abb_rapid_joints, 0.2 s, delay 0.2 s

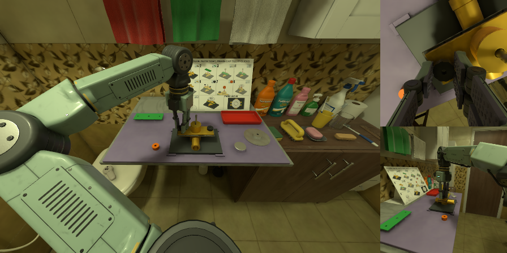R joints -71 114 70 109 60 99 -19, 636 72 105, 0 0 -100, -43 -91 0, 25. Torso joints 605. Base. Camera 241 6 439, 76 6 -65, 7 -100 0
MoveAbsJ [-71.5,114.3,70.4,108.9,60.4,98.8,-18.9], vmax, fine, tool0;
g_MoveTo 24.6;
Set_torso [604.9];
Set_base [0.0,0.0,0.0];

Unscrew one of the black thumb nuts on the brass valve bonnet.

MoveAbsJ [-71.5,114.7,70.5,108.8,60.2,98.8,-71.6], vmax, fine, tool0;
g_MoveTo 9.7;
Set_base [0.0,0.1,0.0];
